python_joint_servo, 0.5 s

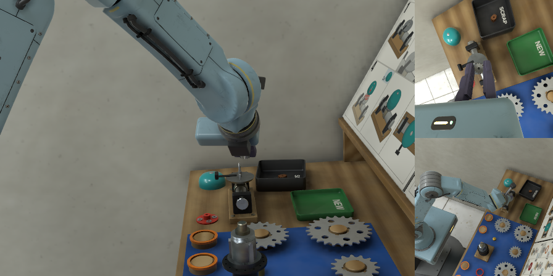R joints -33 26 -3 113 68 36 59, 485 361 117, 17 66 -73, 97 -24 1, 17. Torso joints 437. Camera 440 -597 440, -3 96 -29, 100 0 -8
arm.servo_j([-0.582, 0.455, -0.059, 1.964, 1.194, 0.632, 1.034])
arm.gripper.move(0.017)
torso.move(0.437)

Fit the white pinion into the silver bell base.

arm.servo_j([-0.563, 0.467, -0.032, 1.991, 1.230, 0.652, 0.937])
arm.gripper.move(0.000)
